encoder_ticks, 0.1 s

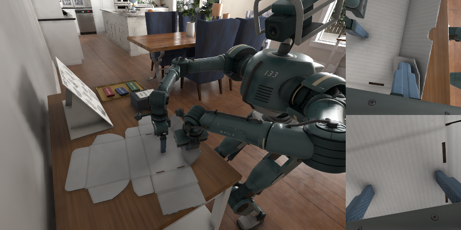R joints 88 12 -95 69 89 -84 59, 534 -30 15, 1 0 -100, -2 -100 0, 109. L joints 100 38 -107 99 114 -63 -38, 450 83 57, -9 -37 -92, -100 4 8, 0. Torso joints 251. Base. Camera 681 558 551, -28 -79 -55, -95 32 2
3044,2181,971,2836,3063,1091,2718,109,3186,2480,836,3176,3341,1330,1617,0,251,0,0,2048

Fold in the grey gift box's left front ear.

3029,2178,963,2830,3060,1101,2710,110,3183,2475,837,3173,3344,1327,1619,0,250,0,0,2048
